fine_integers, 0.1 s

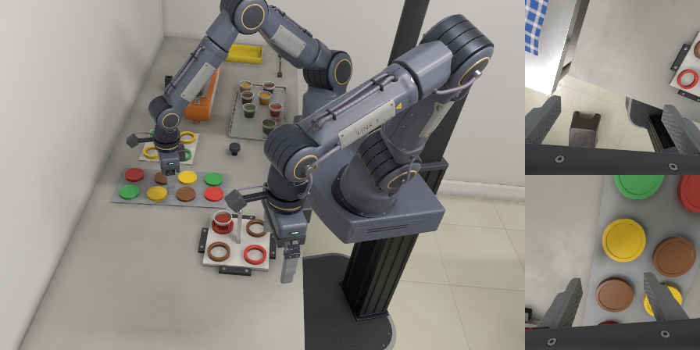R 527 -83 68, 0 1 -100, 4 -100 -1, 66. L 372 399 301, 0 0 -100, 0 -100 0, 110. Base. Camera 587 934 962, -23 -73 -65, -97 24 8
52722,-8300,6782,-31352,-576,11,6643,37192,39927,30113,31395,5,-21,11000,0,0,0

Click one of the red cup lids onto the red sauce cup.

56258,-12363,6209,-31305,-1943,33,6643,37194,39936,30103,31407,2,-16,11000,-2,-3,0
